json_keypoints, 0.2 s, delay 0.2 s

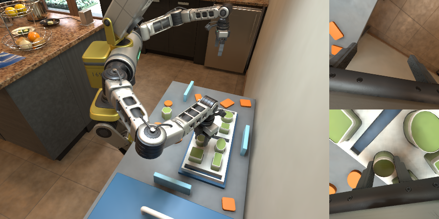R 406 -267 56, 0 0 -100, 65 -76 0, 41. L 534 276 231, 0 0 -100, 0 100 0, 110. Base. Camera 266 -842 767, -3 74 -68, 100 4 0
{"right": {"points": [406.1, -266.9, 175.6, 385.9, -244.2, 55.7, 425.5, -290.1, 55.6]}, "left": {"points": [534.5, 275.6, 351.4, 534.4, 340.6, 231.4, 534.6, 210.6, 231.5]}, "base": [0.0, 0.0, 0.000]}

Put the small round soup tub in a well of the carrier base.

{"right": {"points": [406.4, -266.7, 178.5, 381.4, -238.3, 58.5, 430.8, -295.6, 58.6]}, "left": {"points": [534.5, 275.4, 351.5, 534.3, 340.4, 231.5, 534.5, 210.4, 231.5]}, "base": [-0.1, 0.0, 0.000]}
